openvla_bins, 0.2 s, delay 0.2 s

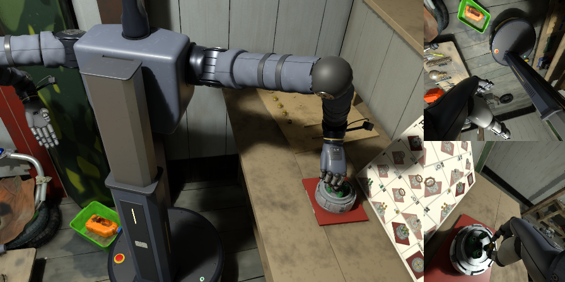R 382 134 1174, 0 72 69, -4 69 -72, 9, tips 15 30 124, 16 63 125, 6 44 66, -10 42 59, -22 41 54. L -575 -33 1333, 59 61 -52, 9 -70 -71, 96, tips 15 12 123, 21 -106 124, 4 -106 125, -13 -107 122, -28 -104 102. Base. Camera 1798, -1 -73 -69

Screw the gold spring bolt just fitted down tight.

127 128 129 128 127 128 26 128 128 128 128 128 128 128 128 129 128 127 130 128 129 129 128 128 128 128 128 128 255 128 128 128 128 128 128 128 128 128 128 128 128 128 128 128 128 128 128
